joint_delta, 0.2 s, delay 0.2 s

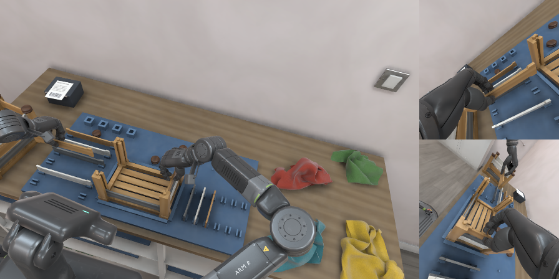R joints 129 43 -115 103 135 -51 -39, 454 -88 178, -1 1 -100, 10 99 1, 10, tips 14 34 125, 24 57 126, 6 59 125, -10 42 56, -22 42 51. L joints 104 78 -77 123 74 -77 46, 461 325 184, 3 -1 -100, -100 1 -3, 2, tips 15 -39 124, 23 -55 125, 6 -55 125, -10 -43 56, -22 -42 51. Torso joints 206. Base. Camera -29 -242 1003, 64 7 -77, 24 -96 11

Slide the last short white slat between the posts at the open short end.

R539582512474536375414513t501494500i500508500m500506500r500498506l501498507 L594379502558528393657499t501489496i499505498m500505498r500500500l501500500 B500500500
